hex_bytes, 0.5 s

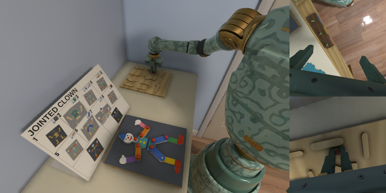R 67 577 863, 2 100 6, 94 0 -33, 13. L 215 425 4, 0 100 0, 53 0 -85, 110. Base. Camera 603, 1 69 72, 100 -1 0

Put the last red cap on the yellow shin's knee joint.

7BC822679800800800FFF800800800800800800000800800800
